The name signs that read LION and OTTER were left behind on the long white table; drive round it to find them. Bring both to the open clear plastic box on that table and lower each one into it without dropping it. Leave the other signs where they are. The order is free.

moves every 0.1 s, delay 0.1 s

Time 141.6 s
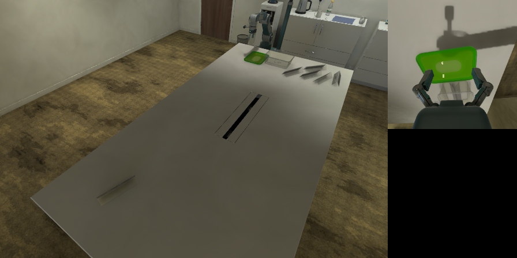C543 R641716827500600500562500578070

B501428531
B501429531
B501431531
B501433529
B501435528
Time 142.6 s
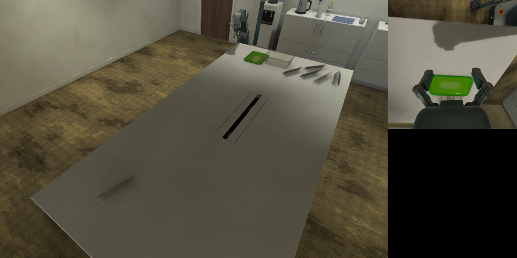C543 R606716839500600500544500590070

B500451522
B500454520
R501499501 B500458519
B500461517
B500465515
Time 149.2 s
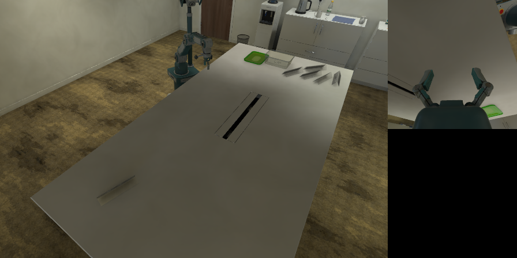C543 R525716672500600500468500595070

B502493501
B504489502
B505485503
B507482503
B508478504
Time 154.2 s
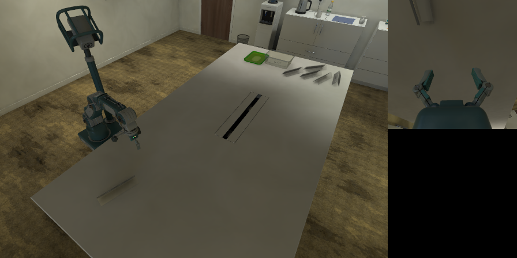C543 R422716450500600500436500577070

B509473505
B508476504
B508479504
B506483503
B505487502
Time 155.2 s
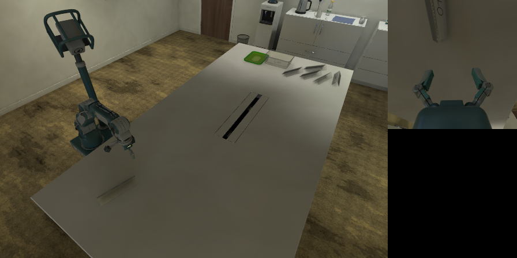C543 R419716435500600500434500575070

R497504496
R494511488
R490520479
R487526473
R485530470
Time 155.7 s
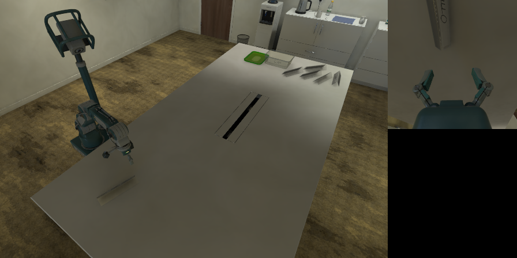C543 R417722430500600500434500575070

R485530469
R487526473500501500500
R489520478
R493513485
R495507491
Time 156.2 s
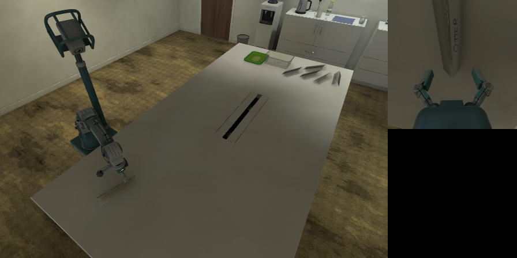C543 R410738414500600501435499576070

R497502497
hold
hold
R493503495
R485510488499500499500
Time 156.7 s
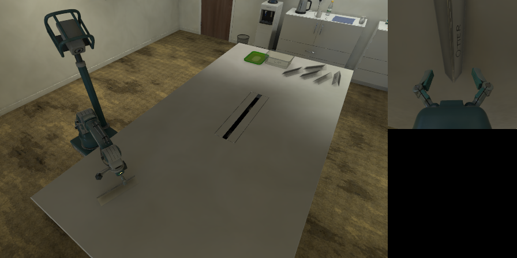C543 R409739413500600500435500576070

R482521486
R484529487
R490531492
R496526498
R499519501
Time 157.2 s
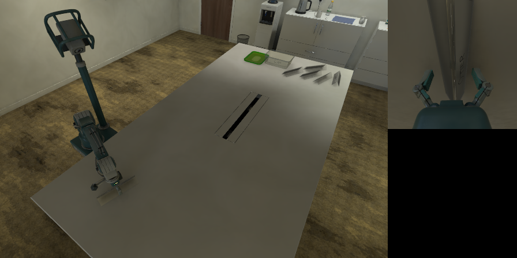C543 R402752406501600500435500576070

R499513501
hold
R499500500
R500499500500500500460
R500499500499500500460
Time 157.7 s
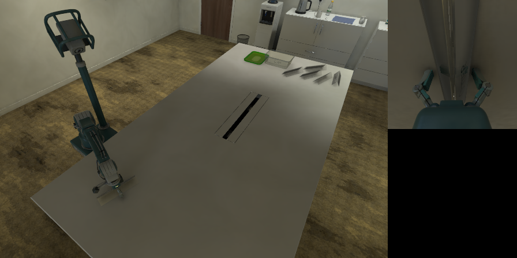C543 R402759406500600500435500576070

R499499501499500500460
R500501500500500500460
R501505499500500499460
R500505500500500499490
R500505500500500499490
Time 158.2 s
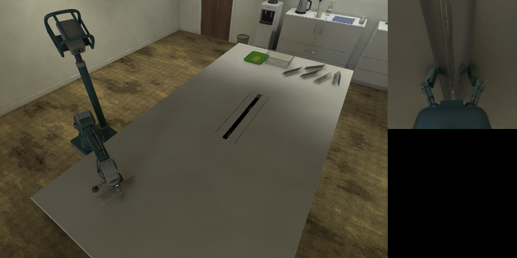C543 R402757406500600499435500576057

R500505500500500499490
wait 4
R500493500
R500481501
R498467502499502500500
R498461502499505500500
R498463503500510500500
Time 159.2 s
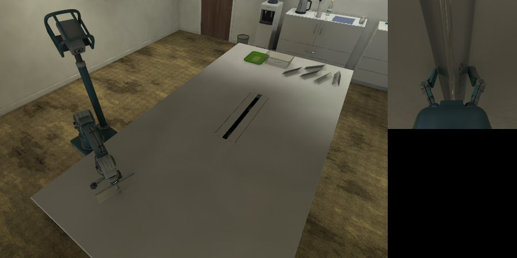C543 R402748406500600499437501577057

R496467505501515500500
R495470507501518500500
R493471509500518500500
R491473512500518500500
R490474515500518499500
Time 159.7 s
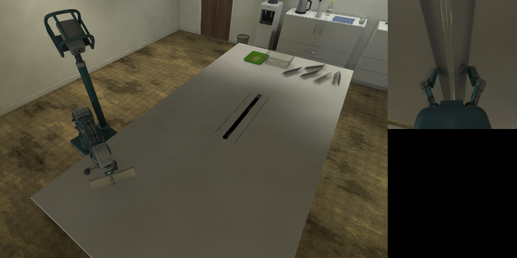C543 R399731409500600499463501593057

R490477515500517499500
R490480513500514500500
R494488508501508500500
hold
hold
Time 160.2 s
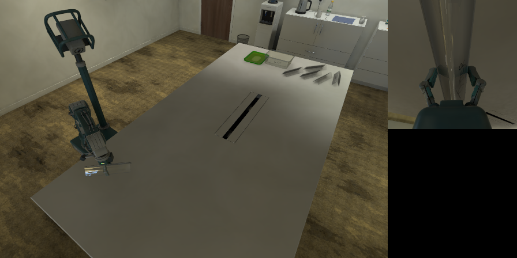C543 R395722415501600500486501599057

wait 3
B500502500
B499508501
R499498501 B498514501
B497520501
B497526502
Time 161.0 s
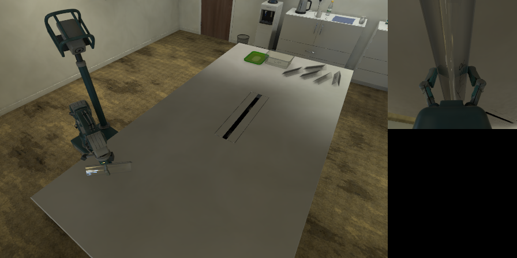C543 R397723417501600500485500599057

B496531503
B495536503
B494540503
B494544503
B493548504
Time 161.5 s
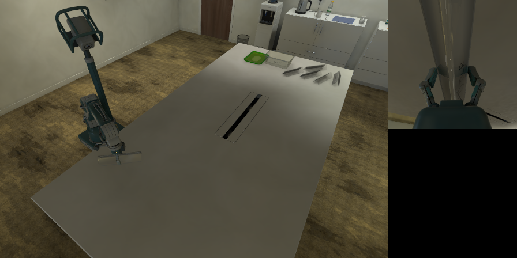C543 R406723432501600500485500599057

B493553504
B492557505
B492561505
B491564505
B491566505
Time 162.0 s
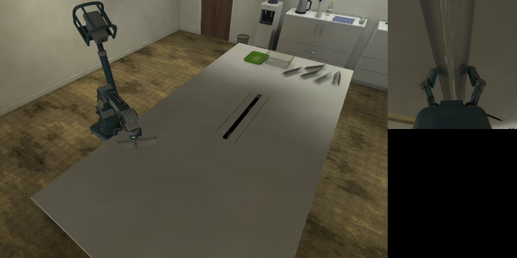C543 R422723459501600500483500599057

B490567505
B490569506
B490570506
B490572506
B490572506
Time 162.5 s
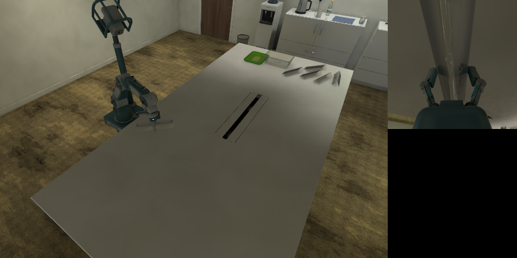C543 R444723498501600500481500598057

B490572506
B490572505
B490571505
B490569506
B490568506
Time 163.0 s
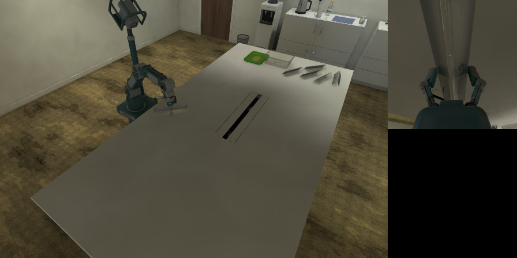C543 R465723536501600500479500598057

B491566505
B492563505
B492560505
B492555504
B492552504
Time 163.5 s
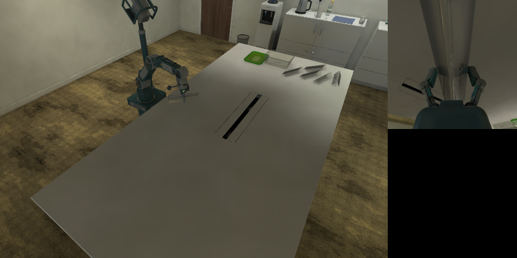C543 R483722571501600500477501597057

B493548504
B494544504
B495540503
B496535503
B496529502
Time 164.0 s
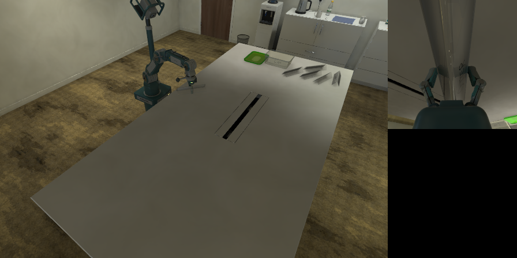C543 R495722594501600500475501597057

B497524502
B497518501
B498513501
B499507501
hold
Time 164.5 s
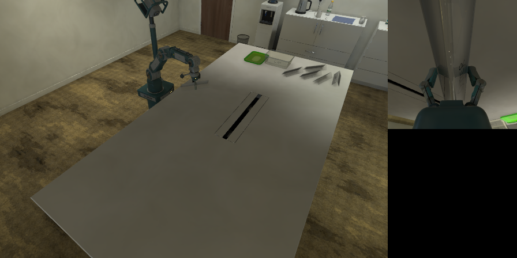C543 R501722608501600500475501597057

B500502499
B500506499
B499510499
B499514498
B499518497
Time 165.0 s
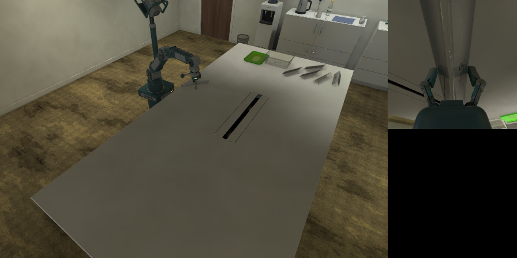C543 R502723609501600500475500597057

B499521497
B498524496
B498526496
B498529496
B498532495
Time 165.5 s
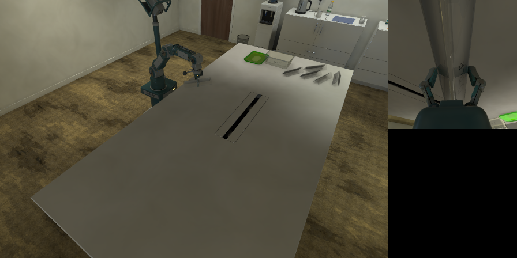C543 R506723618501600500476500597057

B498536494
B497539494
B497542494
B497545493
B497548492
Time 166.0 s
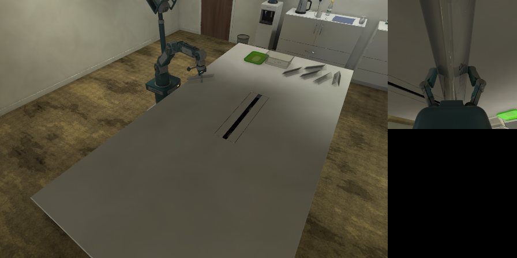C543 R514723635501600500478500598057

B497550492
B497553492
B497556492
B496558491
B496560491
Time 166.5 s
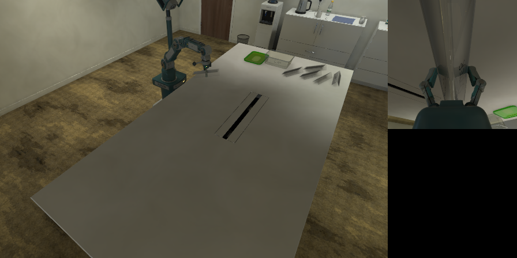C543 R525723656501600500481500598057

B496561491
B497564490
B496566490
B496567490
B496569489
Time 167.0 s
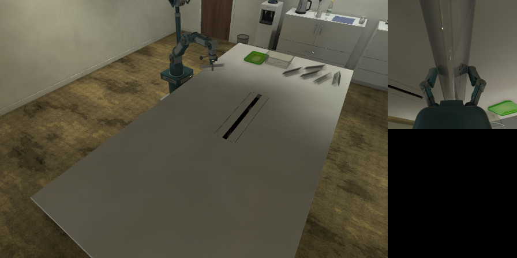C543 R537723679501600500484500599057

B496570489
B496571489
B496572489
B495573489
B495574489
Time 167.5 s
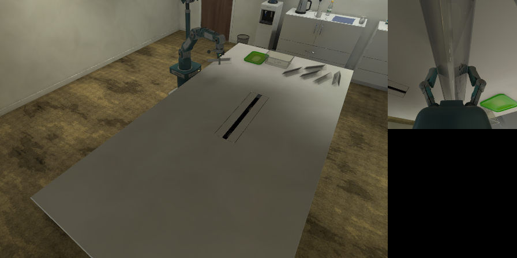C543 R556723710501600500489500599057

B495574489
B496575488
B496574488
B496575489
B495575489
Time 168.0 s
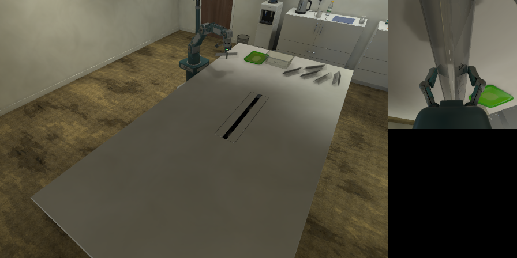C543 R575723740501600500493500600057

B496575488
B496575488
B496573489
B495573489
B495573489
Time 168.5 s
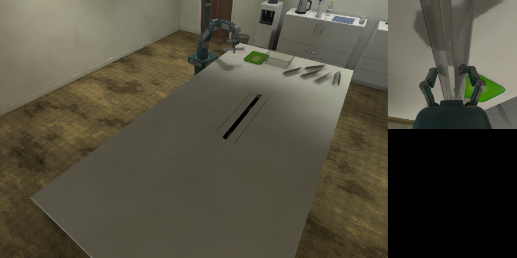C543 R595723769501600500498500600057

B496571489
B496569490
B496568490
B496567490
B496565490
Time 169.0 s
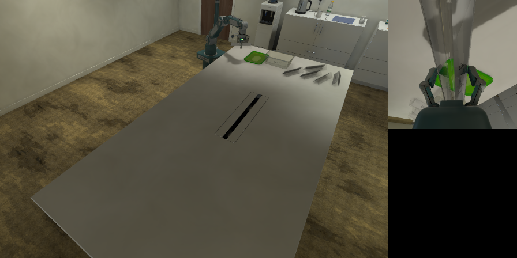C543 R614723792501600500501500600057

B496563490
B496561490
B497559491
B497557491
B497555492
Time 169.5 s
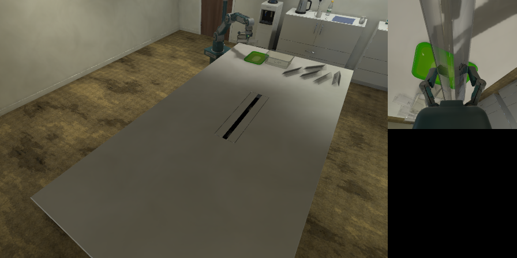C543 R635722817501600499506501600057

B496552492
B497550492
B497548493
B497545494
B497541494
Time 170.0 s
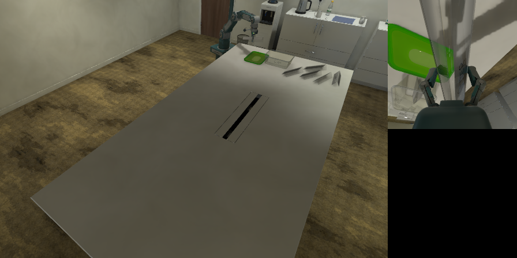C543 R652723835501600499509500600057

B498537494
B498535494
B498532495
B498529496
B498526496
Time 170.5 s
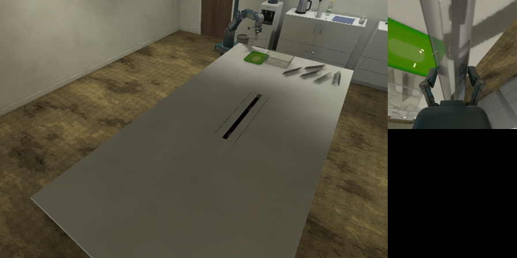C543 R664722848501600499511501599057

B498523496
B499519497
B499515498
B499512498
B499509498
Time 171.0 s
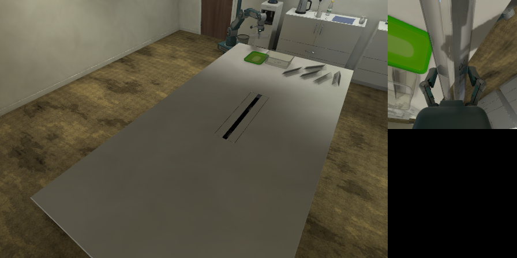C543 R672722855500600499512501599057

B500505499
hold
hold
hold
hold
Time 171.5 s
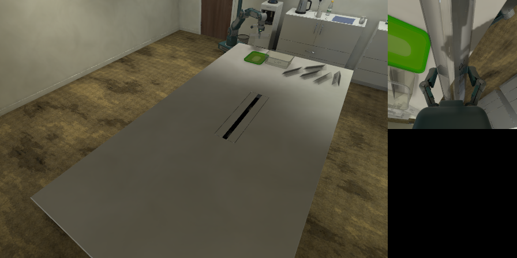C543 R673722856501600499512501599057

hold
hold
B503502498
B509506495
B516511491
